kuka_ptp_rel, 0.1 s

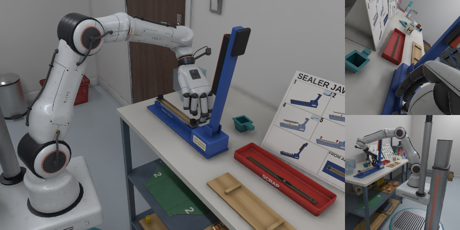R joints -20 22 87 -67 106 85, 613 63 77, -1 0 -100, -4 -100 0, 35, tips 21 39 176, 34 94 178, 9 95 178, -14 57 94, -30 55 85. Torso joints 354. Base. Camera 97 -782 670, 37 77 -52, 90 -43 1

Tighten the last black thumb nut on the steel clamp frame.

PTP_REL {A1 -0.49, A2 -1.55, A3 2.11, A4 0.26, A5 -0.29, A6 0.83}
GRIP(34.7)
